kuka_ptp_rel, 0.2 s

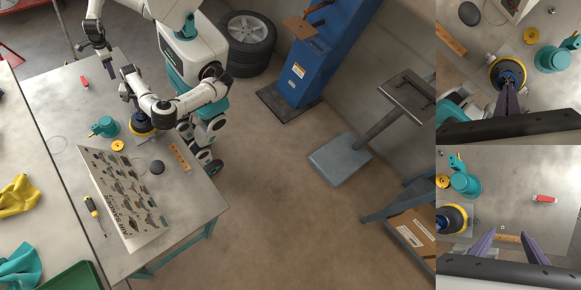R joints 106 57 -95 121 -78 93 -116, 378 -231 168, 0 0 -100, -1 -100 0, 70. L joints 106 17 -104 113 -79 76 147, 343 19 115, 0 0 -100, 81 -58 0, 2. Torso joints 396. Base. Camera 526 801 1203, -32 -34 -88, -82 56 8

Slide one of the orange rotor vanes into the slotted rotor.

L: GRIP(11.7)
